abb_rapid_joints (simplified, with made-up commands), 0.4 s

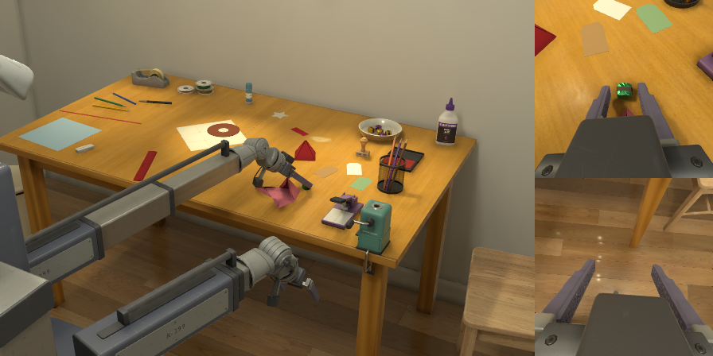R joints 16 3 6 11 -57 -19, 580 -280 743, 57 0 -82, 0 -100 0, 80. L joints -11 210 237 18 -45 -24, 1040 -67 778, 65 -34 -67, -46 -89 0, 38. Torso joints 450. Camera -681 -872 1820, 77 42 -48, 48 -88 1
T_ROB_R: MoveAbsJ [15.6,2.7,6.5,10.6,-56.9,-18.6], v10, fine, tool0;
T_ROB_R: g_MoveTo 80.0;
T_ROB_L: MoveAbsJ [-10.5,210.4,237.3,17.9,-45.0,-24.4], v10, fine, tool0;
T_ROB_L: g_MoveTo 38.1;
Set_torso [450.1];

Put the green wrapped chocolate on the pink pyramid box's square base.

T_ROB_R: MoveAbsJ [15.6,2.6,6.4,10.7,-56.8,-18.7], v10, fine, tool0;
T_ROB_L: MoveAbsJ [-10.6,226.8,237.9,15.9,-49.8,-24.0], v200, fine, tool0;
Set_torso [449.1];
